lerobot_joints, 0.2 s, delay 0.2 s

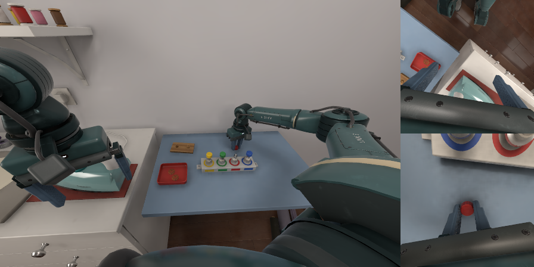R joints 75 67 -89 81 -94 76 -159, 471 -454 14, 0 -1 -100, 11 99 -1, 24. L joints 104 31 -80 117 -72 99 -91, 343 75 247, 0 0 -100, 0 100 0, 110. Torso joints 357. Base. Camera 106 -41 499, 70 -38 -61, -48 -88 0
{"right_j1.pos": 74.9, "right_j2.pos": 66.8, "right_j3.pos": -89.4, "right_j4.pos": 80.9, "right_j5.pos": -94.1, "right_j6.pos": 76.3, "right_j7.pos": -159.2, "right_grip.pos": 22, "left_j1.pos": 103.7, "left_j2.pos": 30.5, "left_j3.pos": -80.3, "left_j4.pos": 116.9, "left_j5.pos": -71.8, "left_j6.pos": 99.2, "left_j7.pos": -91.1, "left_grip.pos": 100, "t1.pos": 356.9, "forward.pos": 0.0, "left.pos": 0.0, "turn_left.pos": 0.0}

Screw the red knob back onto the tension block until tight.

{"right_j1.pos": 79.3, "right_j2.pos": 69.4, "right_j3.pos": -86.9, "right_j4.pos": 85.8, "right_j5.pos": -93.5, "right_j6.pos": 83.0, "right_j7.pos": -157.3, "right_grip.pos": 13, "left_j1.pos": 103.7, "left_j2.pos": 30.5, "left_j3.pos": -80.3, "left_j4.pos": 116.9, "left_j5.pos": -71.7, "left_j6.pos": 99.2, "left_j7.pos": -91.1, "left_grip.pos": 100, "t1.pos": 357.0, "forward.pos": 0.0, "left.pos": 0.1, "turn_left.pos": 0.0}
